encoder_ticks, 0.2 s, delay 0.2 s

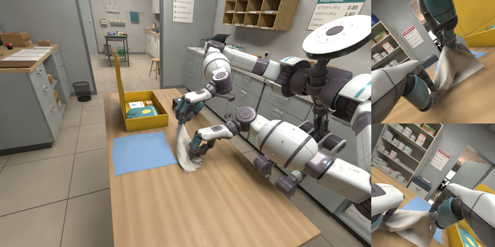R joints 141 43 -106 115 34 -65 88, 840 -80 133, 43 2 -90, 90 5 43, 0, tips 24 57 150, 29 73 155, 6 64 152. L joints 107 39 -77 114 20 -77 74, 826 46 35, 39 -1 -92, -92 4 -39, 0, tips 24 -48 148, 26 -67 149, 9 -54 89. Torso joints 296. Base. Camera 1122 535 525, -37 -77 -52, -92 39 7
3653,2532,838,3357,2436,1306,3052,0,24,57,150,29,73,155,6,64,152,3266,2491,1176,3350,2281,1168,2885,0,24,-48,148,26,-67,149,9,-54,89,296,0,0,2048

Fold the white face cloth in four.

3654,2532,838,3357,2436,1306,3051,0,26,83,136,29,46,143,7,58,149,3277,2491,1170,3344,2313,1166,2882,0,23,-51,150,26,-66,151,9,-54,82,296,0,0,2048
